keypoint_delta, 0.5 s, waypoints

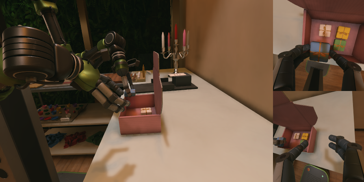R -57 146 399, 64 70 30, 19 23 -95, 54, tips 0 -36 145, 12 35 146, -12 35 146. L -50 209 660, 21 97 9, 1 9 -100, 48, tips 0 35 145, 12 -29 147, -12 -29 147. Base. Camera 331, -3 31 95, 100 8 0

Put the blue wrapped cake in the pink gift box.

R500500500498499504500501496t500500500i500500500m500500501 L509539487499498512501502483t500495499i500504499m500505499 B500500500
